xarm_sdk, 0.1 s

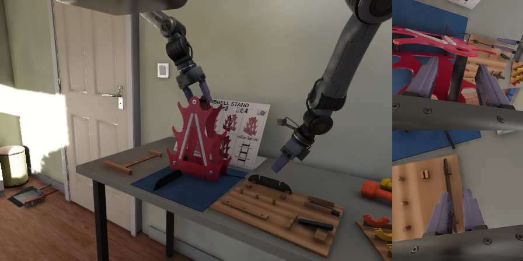R 433 -278 81, 3 50 -86, 100 -6 0, 20. L 383 14 284, 20 -40 -90, 2 -91 41, 58. Base. Camera -415 -477 400, 82 52 -24, 54 -84 4
right.set_servo_cartesian([432.9, -278.2, 81.1, -179.9, -30.3, 86.4])
right.set_gripper_position(182)
left.set_servo_cartesian([383.3, 13.8, 284.2, 155.4, -10.0, 5.9])
left.set_gripper_position(528)
base.move(0.0, 0.0, 0.0)

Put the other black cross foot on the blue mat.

right.set_servo_cartesian([420.2, -275.0, 64.2, -179.9, -29.8, 85.9])
right.set_gripper_position(155)
left.set_servo_cartesian([382.9, 14.0, 284.3, 155.4, -10.0, 5.9])
